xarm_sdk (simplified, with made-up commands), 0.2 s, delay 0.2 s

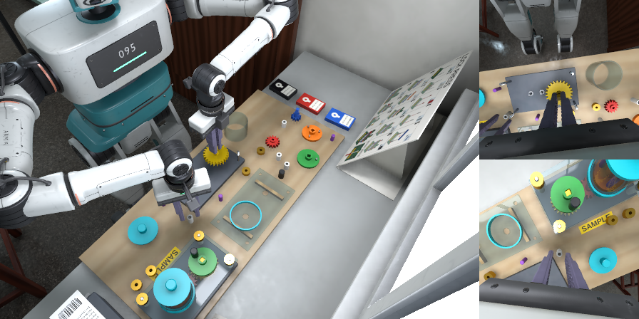R 444 -116 61, 0 -1 -100, -50 -87 1, 30. L 361 70 100, 0 0 -100, -9 100 0, 9. Base. Camera 820 -324 909, -38 42 -82, 73 68 0
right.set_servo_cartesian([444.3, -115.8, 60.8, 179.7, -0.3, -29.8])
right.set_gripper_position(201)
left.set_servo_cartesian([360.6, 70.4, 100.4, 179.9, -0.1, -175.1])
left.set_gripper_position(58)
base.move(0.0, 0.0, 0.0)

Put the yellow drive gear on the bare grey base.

right.set_servo_cartesian([444.3, -116.0, 60.8, 179.7, -0.3, -29.9])
left.set_servo_cartesian([360.0, 72.0, 95.1, 179.9, 0.0, -175.1])
left.set_gripper_position(3)
